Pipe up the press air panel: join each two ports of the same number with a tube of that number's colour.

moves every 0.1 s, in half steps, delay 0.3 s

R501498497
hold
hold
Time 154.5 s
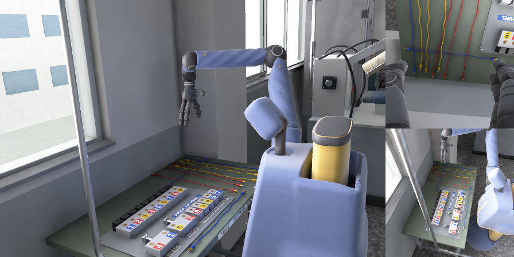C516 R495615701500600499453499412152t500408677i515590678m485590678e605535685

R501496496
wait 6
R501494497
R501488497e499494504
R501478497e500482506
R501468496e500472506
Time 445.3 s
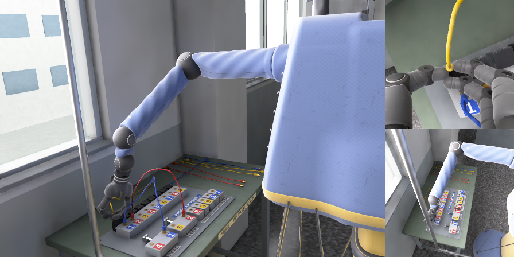C516 R410680560470595510583521552000t500487660i515514661m485500657e499534616

hold
hold
hold
hold
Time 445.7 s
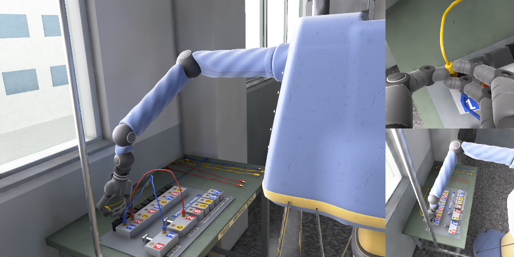C516 R411678560470595510583521552000t500488659i515514661m485501657e499533616

R502496499
hold
hold
R501498497
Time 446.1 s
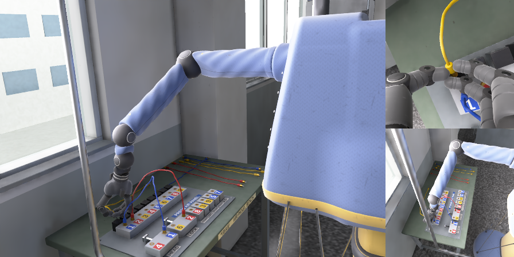C516 R410678560470595510583521552000t500488659i515514661m485502657e499533616

hold
hold
hold
hold
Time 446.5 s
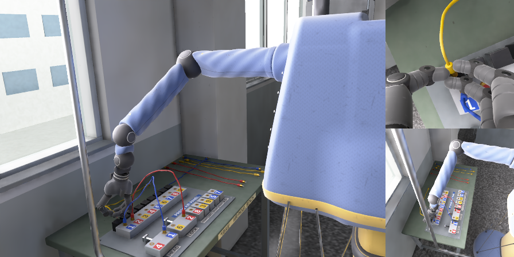C516 R411678560470595510583521552000t500488659i515514661m485502657e499533616

hold
hold
hold
hold
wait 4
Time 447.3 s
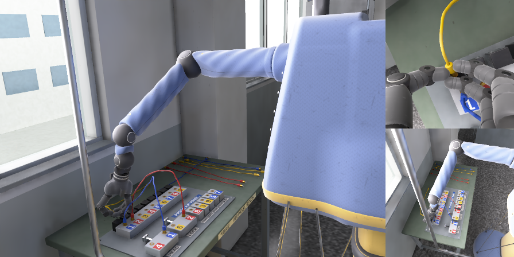C516 R411678560470595510583520552000t500488659i515514661m485502657e499533616

hold
hold
hold
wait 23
R496490508508506504500t500510494i500489495m500497499
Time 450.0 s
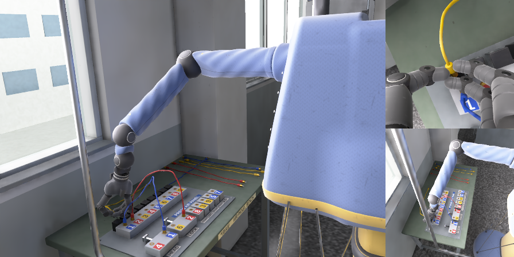C516 R411678560470595510583520552000t500488659i515514661m485502657e499533616

R491482519513516507500t500515490i500485492m500493496
R493476540517522507500t500518488i500482490m500491495
R504476560519524507500t500516489i500483491m500493496
R530486562514520506500t500517488i500481490m500492495e502488508
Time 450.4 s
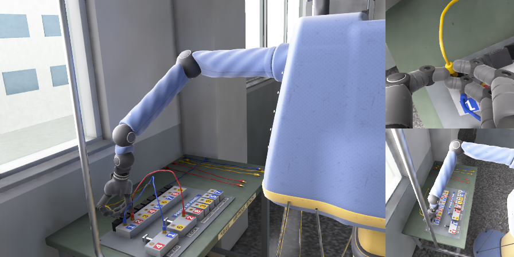C516 R410677562469594514584520550000t500489659i515514661m485501657e498532615

R554496552511516503500t500520486i500479489m500490494e512496519
R563502529511518503500t500519486e504506507
R565506507511520503500t500520485i500479488m500490493
R551506497511516501500t500522484i500477487m500488492
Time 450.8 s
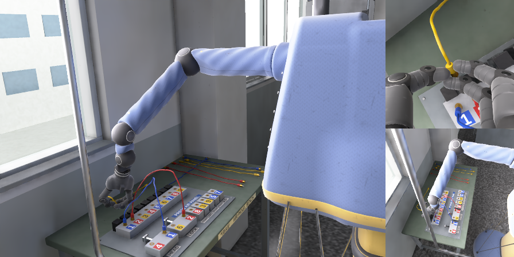C516 R414674575468590529590520538000t500489659i515514661m485500657e500529617

R538506494510512499500t500523483i500476486m500487491
R519500494506508500500t500521484i500477487m500488492
R507498496t500518487i500479489m500491494
Rt500517488i500481490m500493495
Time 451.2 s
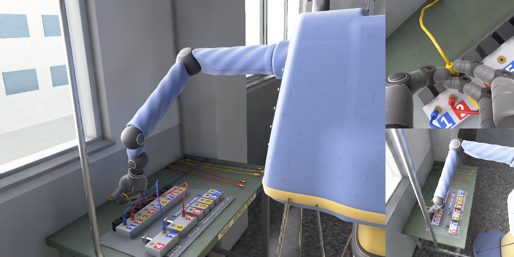C516 R426675578470587539594519528000t500490659i515514662m485499657e498531615

hold
hold
R487498504497496499500t500515489i500482491
R471500513493490498500t500513491i500483492m500495497
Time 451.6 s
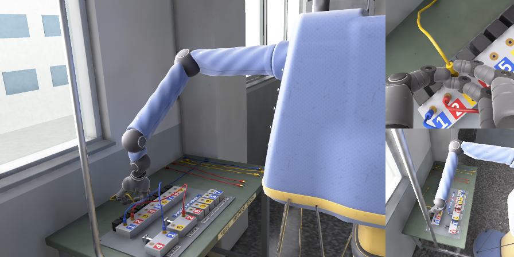C516 R427675578471586541595519526000t500490659i515514662m485499658e498532614

R465502517487482498500i500484492
R465504517482472495500t500512492i500485493m500496497
R468504518479468494500
R467502516479468494500t500513491i500484492
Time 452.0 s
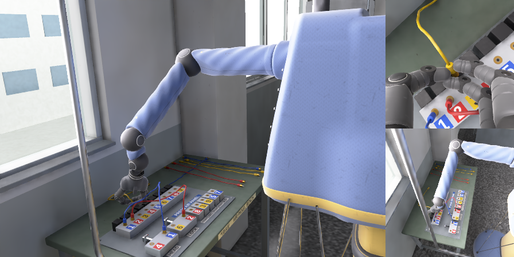C516 R423676579471588537593518530000t500490659i515514662m485499658e501531618

R473500513482474495500
R479498507486480496500
R490498503491488499500i500485493
Rt500509493i500487494m500498498
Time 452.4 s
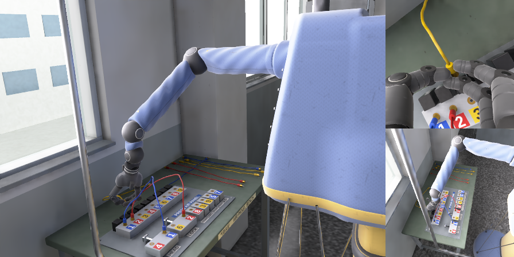C516 R416678583470594517586519548000t500490660i515514662m485500658e509531627

Rt500509494i500488494
hold
Rt500509494m500498499
hold
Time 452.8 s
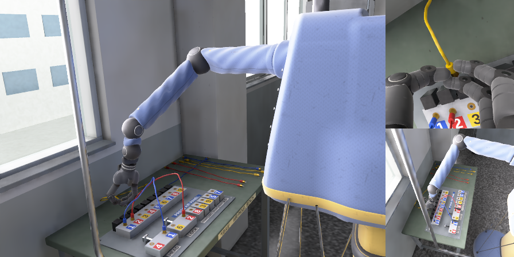C516 R414678584470595510582520553000t500490660i515514662m485500658e510531629

hold
hold
hold
R510512491
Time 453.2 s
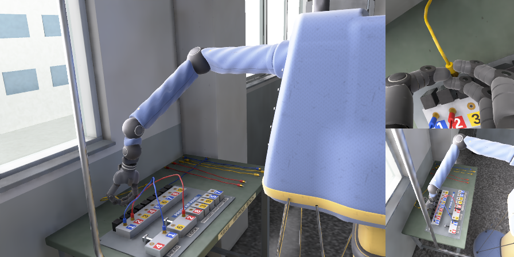C516 R414678584470595510582520553000t500490660i515514662m485500658e511531629

R521526485e503532503
R519522486e511542507
R512510490e511536509
R506498494e506514505
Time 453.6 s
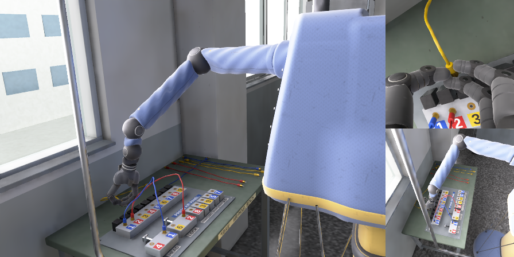C516 R415680583470595510582520553000t500490660i515514662m485500658e511534630

R510502491e503516501
R506494494i500488495e503508501
R508498493t500507495i500489495m500499499e500502500
R512498492t500508494e500500500
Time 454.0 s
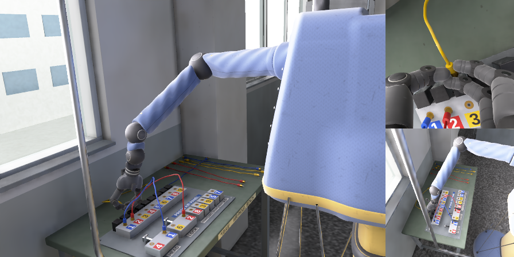C516 R418683581470595510582520553000t500490660i515514662m485500658e513538631

R512496490t500510493i500488494m500498498e499506498
R512490490t500511493i500487493m500497498
R512490490t500512492i500485493m500496498
R512490492t500513491i500485492m500496497
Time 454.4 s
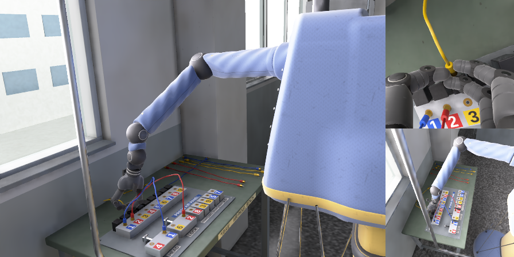C516 R419683581470595510582520553000t500489660i515514663m485500658e513537632

R512492492
R510494493t500513491
hold
hold
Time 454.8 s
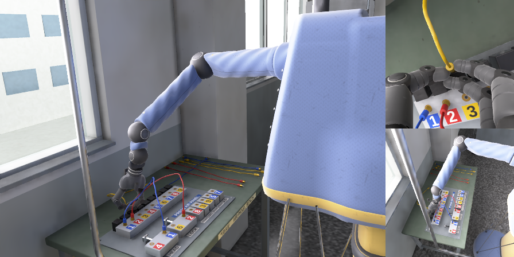C516 R421681580470595510582521553000t500488660i515515663m485500658e514536633

hold
R505498494
hold
hold
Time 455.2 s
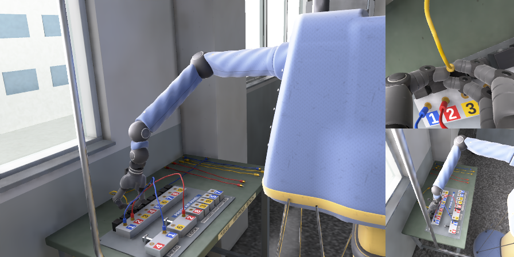C516 R421681579470595510582521553000t500488660i515515663m485500658e514536633

hold
R505496496
R505492496
R505484494
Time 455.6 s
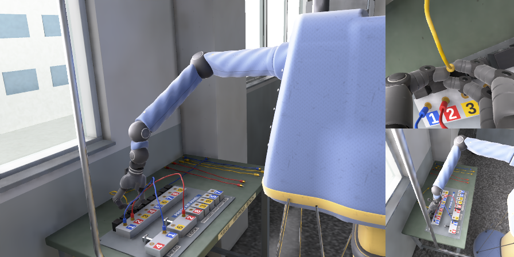C516 R421681579470595510582521553000t500488660i515515663m485500658e514536633

R503480495
R503484497
hold
Rt500509494i500487493m500498499
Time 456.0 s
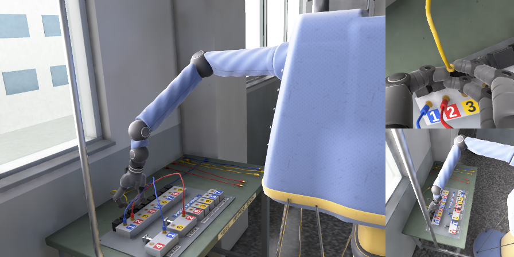C516 R422679579470595510582521553000t500489660i515515663m485500658e514535633

Rt500506496i500489495m500501500
hold
hold
Rt500507496
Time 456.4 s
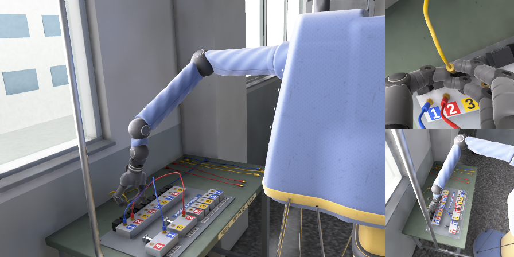C516 R422678579470595510582521553000t500489660i515515663m485500658e514534633

hold
hold
hold
hold
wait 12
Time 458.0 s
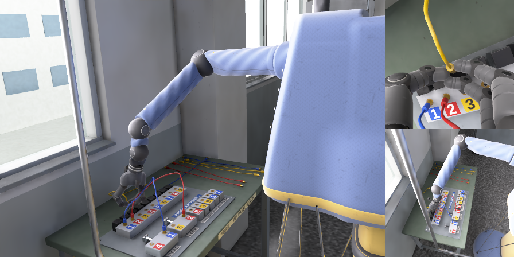C516 R422678579470595510582521553000t500489660i515515663m485501658e514534633

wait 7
R505496494507508502500t500510494i500487494m500497499
R510494493512518505500t500512492i500485492m500495498
R514492490514524506500t500514491i500484491m500494497
R515492489519528507500
